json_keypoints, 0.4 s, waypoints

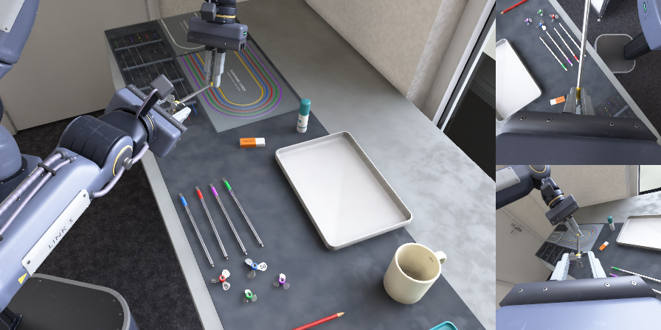R 456 234 289, 10 90 -42, 86 -29 -41, 35. L 476 408 216, -4 -42 -90, -99 10 0, 7. Camera 690 -293 777, -12 65 -75, 98 20 1
{"right": {"points": [443.9, 125.7, 339.3, 432.4, 241.8, 300.0, 480.1, 225.8, 277.3]}, "left": {"points": [481.2, 458.6, 324.2, 462.9, 409.2, 215.6, 489.6, 406.4, 215.7]}}

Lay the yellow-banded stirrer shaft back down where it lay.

{"right": {"points": [442.2, 125.5, 339.6, 433.0, 240.6, 298.7, 475.6, 226.3, 278.5]}, "left": {"points": [481.2, 458.6, 324.4, 466.1, 408.7, 215.9, 486.0, 406.6, 215.9]}}
